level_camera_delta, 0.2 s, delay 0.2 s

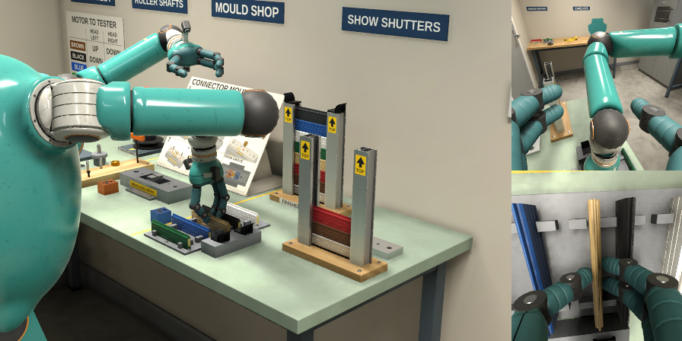R -110 619 1647, 7 100 6, 73 -9 68, 7, tips 0 -12 146, 12 12 147, -12 12 147. L -129 277 1698, 39 21 -90, -92 6 -39, 70, tips 0 44 146, 12 -43 147, -12 -43 147. Base. Camera 652, 0 29 96, 100 0 0

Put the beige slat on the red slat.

R502464500502499498493t500515493i500489495m500488495 L500500500500500500501t500501500i500499500m500499500 B500500500
